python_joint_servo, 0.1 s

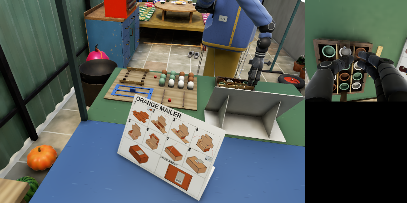R joints 123 -14 -123 106 -46 13 -167, 592 268 915, 14 1 -99, 96 25 14, 9, tips 0 -17 176, 15 15 177, -15 14 178. Torso joints 666. Base. Camera 1977 147 1604, -75 -32 -59, -42 91 3
arm.servo_j([2.147, -0.244, -2.146, 1.852, -0.803, 0.225, -2.906])
arm.gripper.move(0.009)
arm.move_thumb(0.000, -0.017, 0.176)
arm.move_index(0.015, 0.015, 0.177)
arm.move_middle(-0.015, 0.014, 0.178)
torso.move(0.666)
base.move(0.000, 0.000, 0.000)

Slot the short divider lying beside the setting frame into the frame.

arm.servo_j([2.181, -0.210, -2.128, 1.833, -0.828, 0.293, -2.896])
arm.gripper.move(0.013)
arm.move_thumb(0.000, -0.019, 0.176)
arm.move_index(0.015, 0.017, 0.177)
arm.move_middle(-0.015, 0.017, 0.178)
